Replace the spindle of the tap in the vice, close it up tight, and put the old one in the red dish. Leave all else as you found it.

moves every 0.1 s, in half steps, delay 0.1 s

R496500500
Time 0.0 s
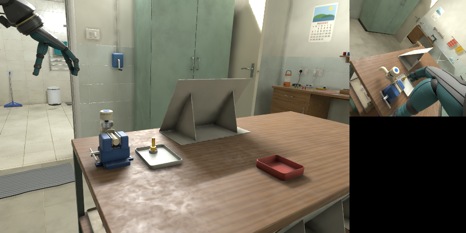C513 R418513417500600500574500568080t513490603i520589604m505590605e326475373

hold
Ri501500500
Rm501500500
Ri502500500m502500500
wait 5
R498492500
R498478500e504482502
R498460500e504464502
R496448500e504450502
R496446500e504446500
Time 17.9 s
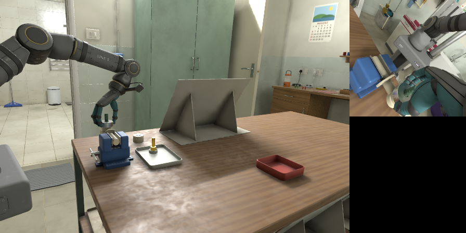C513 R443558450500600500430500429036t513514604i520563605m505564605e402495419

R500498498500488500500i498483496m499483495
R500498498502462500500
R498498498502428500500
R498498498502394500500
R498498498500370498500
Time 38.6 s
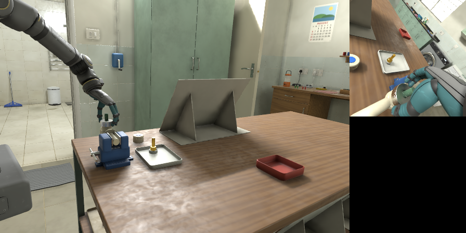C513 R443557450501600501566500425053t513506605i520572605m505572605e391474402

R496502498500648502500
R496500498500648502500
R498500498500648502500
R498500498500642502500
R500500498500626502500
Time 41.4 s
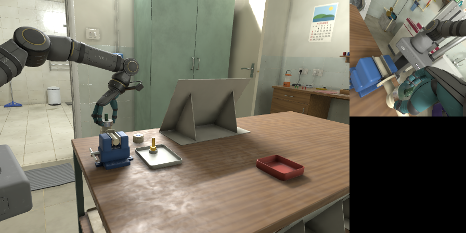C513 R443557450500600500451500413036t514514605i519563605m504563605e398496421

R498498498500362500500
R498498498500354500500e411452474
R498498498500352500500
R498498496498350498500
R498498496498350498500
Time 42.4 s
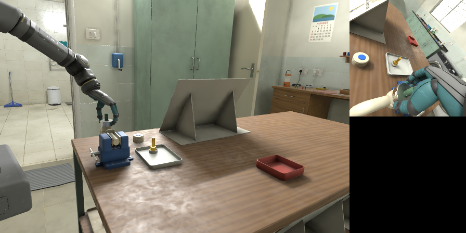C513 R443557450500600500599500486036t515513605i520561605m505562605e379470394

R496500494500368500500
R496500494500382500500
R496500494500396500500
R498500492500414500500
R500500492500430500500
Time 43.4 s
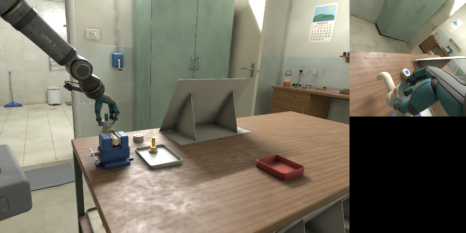C513 R443557450500600499549501587036t514515605i520563605m506564605e391464376

R502500494502420500500t499530490m499483494
R502500496502404500500e537512533
R502500496502386500500
R504498496502370502500
R504500496502358502500
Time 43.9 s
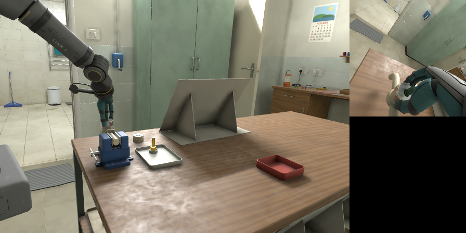C513 R443557450501600499474501597036t513515604i520563605m505564605e399467383

R504500496502354502500
R502500496502352502500
R502498496500352502500
R502498496500352502500
R502496498500352500500
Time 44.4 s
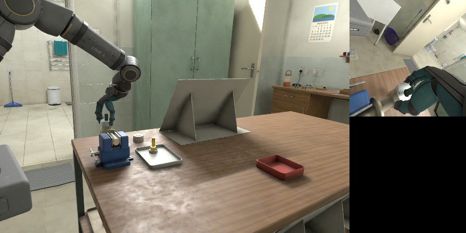C513 R443557450500600500407500537036t513515604i520563605m505564605e413478397

R502494498500352500500e524564569
R502492498500356500500
R500490500500374500500
R500490500498394502500
R498490498498408500500e500518518
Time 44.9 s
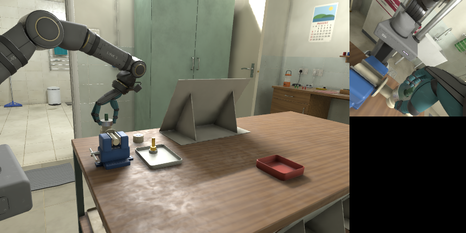C513 R443556450500600501415500447036t512515604i520563605m505564605e415488408

R498494498500424500500e512510500
R500496498500450500500
hold
hold
hold
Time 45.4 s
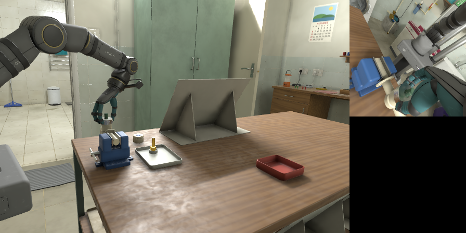C513 R443555450500600500438500422036t510515604i520562605m505564605e417489408

Rt504531490i499484496m500483495
Rt504529491i499485496m500485495
R500494496500510500500t504525493i499487497m500486496
R500490496500524500500t504523495i498489498m499487497
R500480496500550500500t503522495m499488497
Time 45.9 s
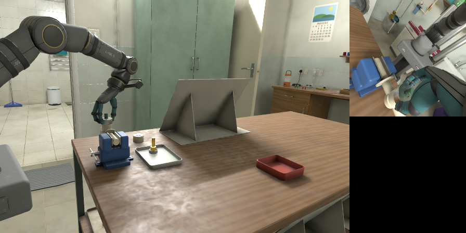C513 R443555450500600500434500425036t511514604i521562605m505564605e417489407

R500470498500574500500t503520496i499490498
R500460498502594500500m500490497
R500454498502606500500t502519496i499491498
R500444494500608500500
R504438490500604502500
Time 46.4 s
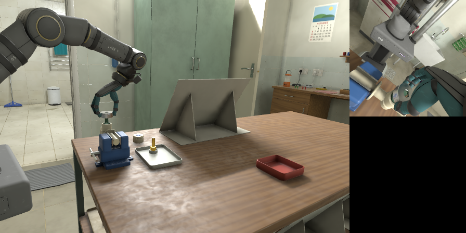C513 R443546450501600500401501484036t513514604i520562605m505564605e418483400

R521452465500588502500
R544478431502572502500t502518497m500491498
R563508404502558500500
R571530390500548500500
R573540384500544500500
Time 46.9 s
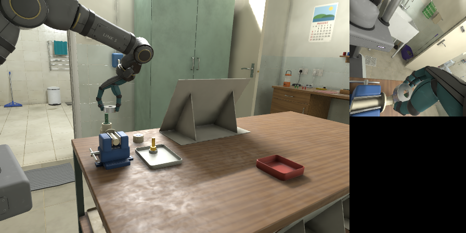C513 R451544437500600500404500528037t513513605i520562605m505563605e416475388

R575546384500542500500
R575548384500540500500
R573550384500540500500
R569558390500542500500
R563570398500544500500
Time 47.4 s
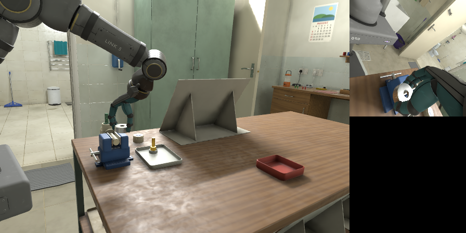C513 R467555412500600501418499558037t513513605i520562605m505563605e421476381

R552588417500544500500
R540602437498544500500
R525610459498542500500e538532499
R515612474498538498500e536534505
R504594486500528498500
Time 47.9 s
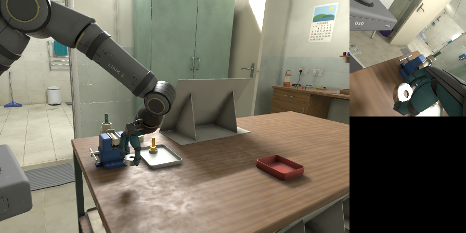C513 R474574402499600500437499577037t513513605i520562605m505563605e430482378

R500568494
R500540496
R500522498
R500512498
hold
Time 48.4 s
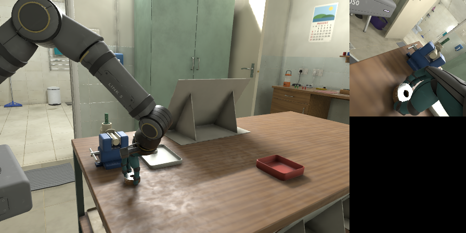C513 R474584401500600500442500582037t513513605i520562605m505563605e433485379

hold
Rt501516497i499493499m500493498
Rt500507499i500497499m500497499
Rt500499500i500501500m500501500
Rt500499500i500501500m500501500
Rt500498500i500502500m500502500
Rt500498500i500502500m500502500
Rt500496500i500505500m500505500
Rt500491500i500511500m500510500
Rt500491500i499513500m500511500
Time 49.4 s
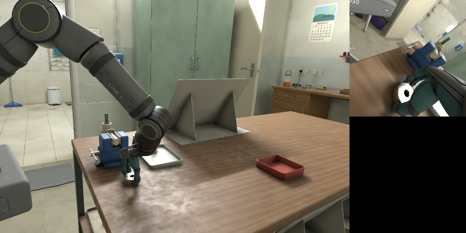C513 R474584401500600500442500582044t513510605i520566605m505567605e433486379

Rt500492499i499511499m500510500
Rt500499499i499507499m500507500
R500490498t500502500i500501500
R500476498i500496501
R500446498500506500500m500499501
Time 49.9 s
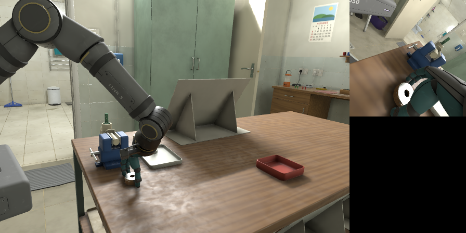C513 R474583401500600500442500582062t513503604i519578605m505578605e433485378

R498416498500512500500t500501500m500496500
R494390506500522500500t500501500m500495500
R488376516500528500500
R473380535500534502500
R461390557500536502500
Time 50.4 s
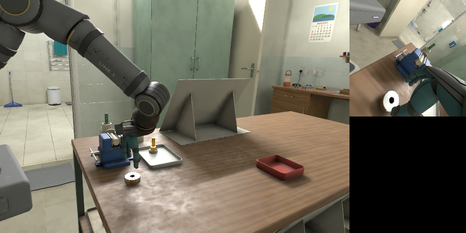C513 R472562404500600500455500589057t513505604i519574606m505574605e420474376

R446412579502538500500
R436432594502536500500
R429448604502534500500
R427456608500532502500
R425460610502532502500
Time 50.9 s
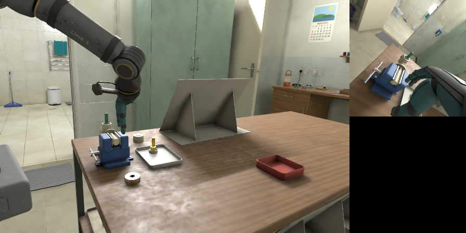C513 R460548423500600500478501598057t513505604i519574606m505574605e403466374

R425460610502532500500
R425462606502532500500
R429464602502530500500
R442470585502524500500
R456478561502518500500
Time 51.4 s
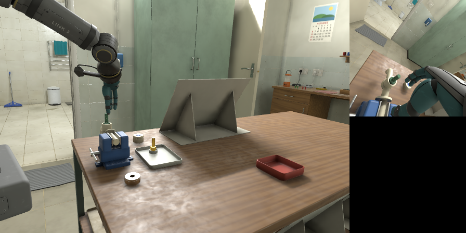C513 R446541445500600500500500600057t513505604i519574606m505574605e393464372

R473486535
hold
hold
hold
hold
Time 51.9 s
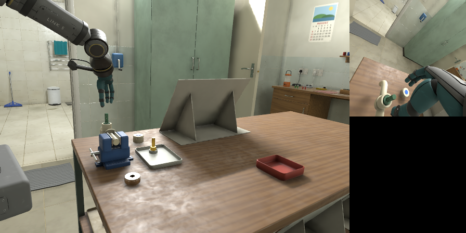C513 R443539450500600500504500600057t513505604i519574606m505574605e392464372

hold
R500510498t500505500i501497500m500495500
R502522498500502500500t500510500i501491500m500490500
R502540498t500512500i500489500m500488500
R502554498t500506500i500490500m500495500
R500560498500500500500t500503500m500495500
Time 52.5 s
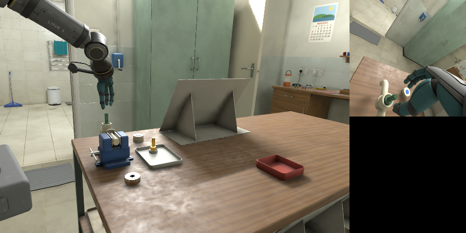C513 R443545450500600500505500600036t513515604i520564606m505563605e394464374

R500560498t500503500
R500548498t500501500i500498500m500499500
R500534498t500506499i500496499m500497499
R500518496t500501500i500499500m500499500
R500508496t500501500i500501500
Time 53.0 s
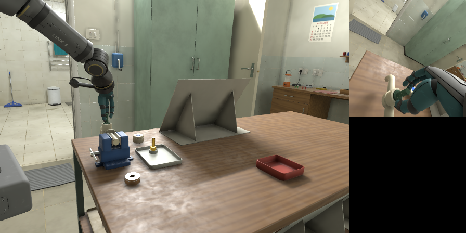C513 R443554450500600500505500600029t513518604i520559605m505560605e397465377

hold
Rm500501500
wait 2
Rt500504500i500495500m500496500
hold
Rt500504500i500494500m500496500
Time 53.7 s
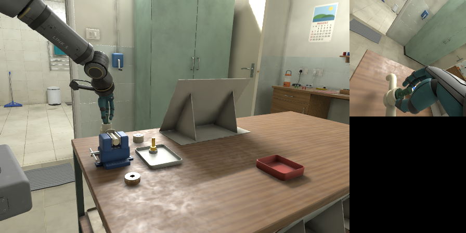C513 R443554450500600500505500600023t513521604i520557605m505558605e397465377

Rt500504500i500494500m500496500
Rt500504500i500494500m500496500
Ri500494500m500496500
Rt499503500i500494500m500495500
Rt499504500i500494500m500496500
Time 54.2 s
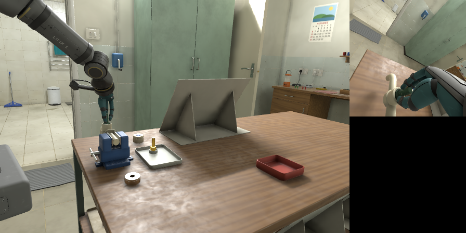C513 R443554450500600500505500600013t513525604i520549606m505552605e397465377

Ri500494499m500495500
Rt500504500i500494499m500495500
Rt500499500i499499499m500495500
Rm500495500
Rt501503500i499498500m500500499
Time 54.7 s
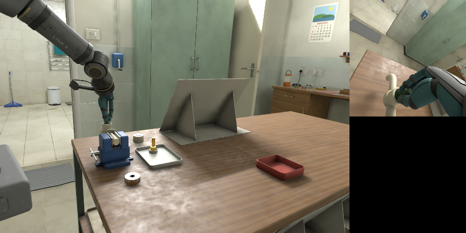C513 R443554450500600500505500600007t512526605i520546605m505546606e397465377

Rt501508498i499495499m500499499
Rt501511497i499494498m500498498
hold
R500496498i499494498m500496499
R500490498500502500500t501508498m500496498
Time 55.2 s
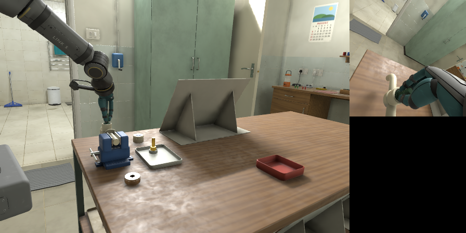C513 R443554450500600500505500600004t512529604i521545606m505547605e397465377

R500478498500504500500i498494498
R500466498500508500500
R504450496500512500500
R514432492500520500500
R540440485500526500500t501510497
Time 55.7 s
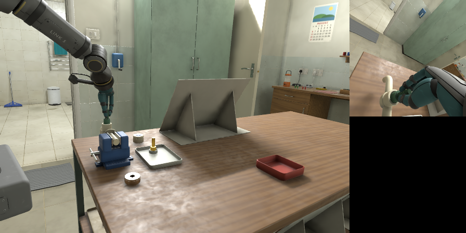C513 R444547450500600500511500599004t512528605i520544606m506546605e394464374

R581466476500530500500t501512496i498494498m499495498
R613500467500534500500
R631520461500534500500t502512496
R637530460502534500500
R639534460502534498500
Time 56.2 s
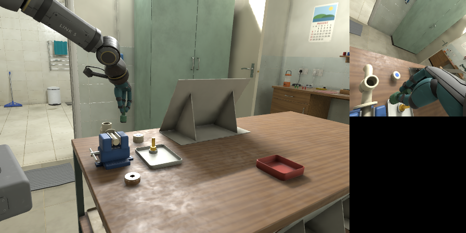C513 R464545444499600500533500594003t512529604i520544606m505546605e400466377

R637536460500534498500
R635540459500534498500
R621552463500534498500
R601570469500536500500
R569576480500530498500
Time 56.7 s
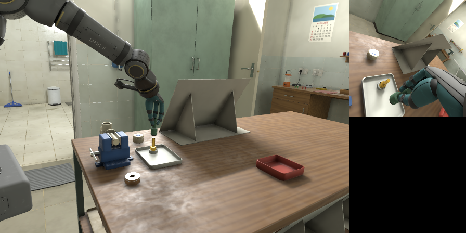C513 R492557436499600500557501582003t512529604i520544606m505546605e415473383

R540566487500524498500
R516546492
R504526496
Rt501511497
R500502498
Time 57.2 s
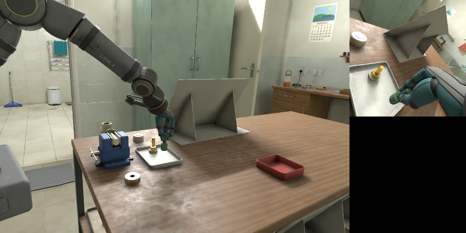C513 R495564435500600500563500578003t512529604i520544606m505546605e420477385

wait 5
R500498498
hold
hold
R500506498
R500516498
R500536498502502500500
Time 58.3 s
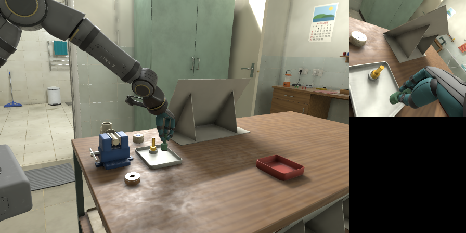C513 R495565435500600500563500578003t512529605i520544606m505546605e420477386

R498548498e520518509
R498550498e522518509
R498544498500500500500e520518507
R500530498
R500520498
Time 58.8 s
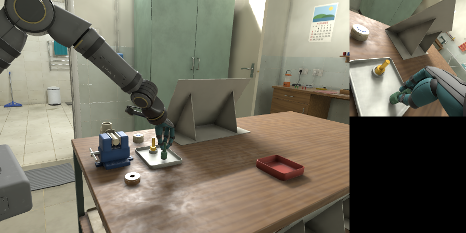C513 R495574436500600500564500577003t512529605i520544606m505546605e424480386

hold
hold
hold
Rt500508498i499496499m500497499
Rt500503499i500499499m500499499
Rt500499500i500501500m500501500
